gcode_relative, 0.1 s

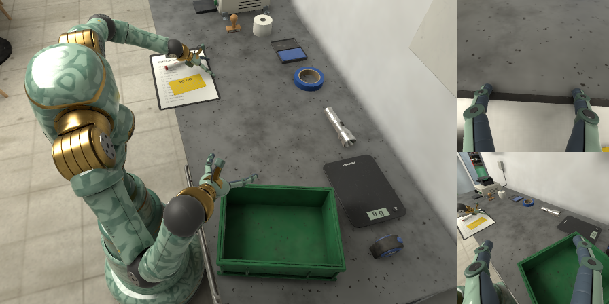R 311 -259 1199, 66 65 -37, 71 -71 0, 83, tips 0 -50 96, 0 49 97. L 413 418 890, 77 0 -64, 0 -100 0, 83, tips 0 50 97, 0 -49 97. Camera 205 -618 1762, 15 57 -81, 97 -26 0

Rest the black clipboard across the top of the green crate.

T2 G91 G1 X-4.3 Y-0.1 Z0.1
T2 M100 (index) 0.0 0.0 1.0
